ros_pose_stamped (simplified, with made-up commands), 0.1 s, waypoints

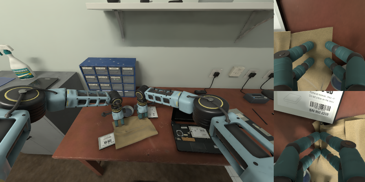R 546 -27 17, 1 -1 -100, -96 -30 0, 0, tips 19 -5 132, 19 8 132, -19 10 132, -19 -5 132. L 494 124 16, 1 0 -100, 96 30 0, 19, tips 19 18 131, 19 -18 130, -19 -18 131, -19 18 131. Base. Camera 138 2 580, 77 1 -63, 2 -100 0
right_pose: {position: {x: 0.5460, y: -0.0266, z: 0.0166}, orientation: {x: 0.805, y: -0.593, z: 0.005, w: 0.001}}
right_gripper: {position: 0.0000}
right_thumb: {thumb_x: 0.0185, thumb_y: -0.0051, thumb_z: 0.1322}
right_index: {index_x: 0.0186, index_y: 0.0076, index_z: 0.1325}
right_middle: {middle_x: -0.0186, middle_y: 0.0101, middle_z: 0.1316}
right_ring: {ring_x: -0.0186, ring_y: -0.0048, ring_z: 0.1317}
left_pose: {position: {x: 0.4945, y: 0.1235, z: 0.0156}, orientation: {x: 0.593, y: 0.805, z: 0.001, w: 0.002}}
left_gripper: {position: 0.0193}
left_thumb: {thumb_x: 0.0186, thumb_y: 0.0178, thumb_z: 0.1313}
left_index: {index_x: 0.0186, index_y: -0.0177, index_z: 0.1304}
left_middle: {middle_x: -0.0186, middle_y: -0.0178, middle_z: 0.1312}
left_ring: {ring_x: -0.0186, ring_y: 0.0179, ring_z: 0.1309}
base: {forward: 0.0000, left: 0.0000, turn_left: 0.000}

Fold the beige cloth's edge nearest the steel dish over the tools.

right_pose: {position: {x: 0.5465, y: -0.0268, z: 0.0130}, orientation: {x: 0.805, y: -0.594, z: 0.002, w: 0.003}}
right_thumb: {thumb_x: 0.0185, thumb_y: 0.0074, thumb_z: 0.1263}
right_index: {index_x: 0.0186, index_y: -0.0103, index_z: 0.1235}
right_middle: {middle_x: -0.0186, middle_y: -0.0055, middle_z: 0.1248}
right_ring: {ring_x: -0.0186, ring_y: 0.0084, ring_z: 0.1240}
left_pose: {position: {x: 0.4946, y: 0.1237, z: 0.0129}, orientation: {x: 0.589, y: 0.808, z: 0.002, w: 0.002}}
left_gripper: {position: 0.0212}
left_thumb: {thumb_x: 0.0187, thumb_y: 0.0189, thumb_z: 0.1317}
left_index: {index_x: 0.0186, index_y: -0.0180, index_z: 0.1309}
left_middle: {middle_x: -0.0186, middle_y: -0.0182, middle_z: 0.1308}
left_ring: {ring_x: -0.0186, ring_y: 0.0181, ring_z: 0.1310}
base: {forward: -0.0002, left: 0.0001, turn_left: 0.000}
